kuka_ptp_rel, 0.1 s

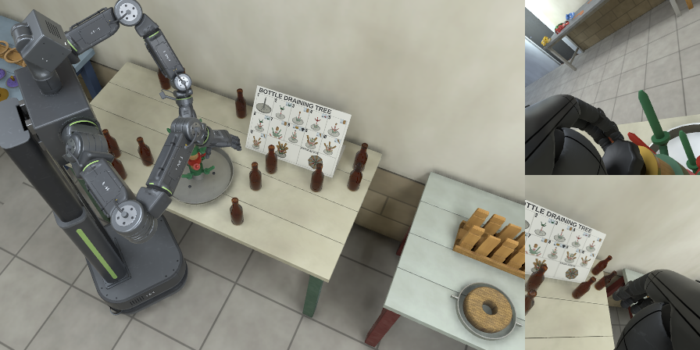R joints 138 86 -124 129 76 -72 45, 440 -330 529, 0 0 -100, 100 0 0, 81, tips 13 -10 103, 18 89 104, 3 90 105, -11 90 102, -24 88 86. L joints 109 5 -145 97 10 21 73, 415 -38 307, 1 -2 -100, 29 96 -2, 32, tips 13 -14 105, 20 -59 105, 5 -59 105, -9 -35 47, -18 -34 43. Torso joints 890. Base. Camera 157 -1165 1727, 25 48 -84, 88 -47 -1

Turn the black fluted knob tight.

R: PTP_REL {A1 0.01, A2 0.09, A3 0.01, A4 0.10, A5 -0.04, A6 -0.04, A7 0.02}
L: PTP_REL {A1 -3.08, A2 -0.25, A3 3.85, A4 -4.75, A5 -8.82, A6 8.85, A7 -1.60}
L: GRIP(17.2)
